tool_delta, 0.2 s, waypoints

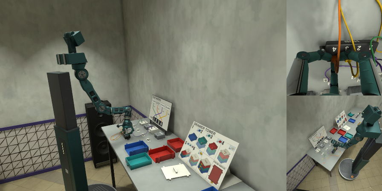R -197 798 1762, -1 100 9, 13 -9 99, 10, tips 0 -16 136, 14 8 137, -7 4 133. Base. Camera 825, -1 23 97, 100 6 0

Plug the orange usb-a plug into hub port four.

R499502498499500500518t500494500i506503500m486508504 B500500500
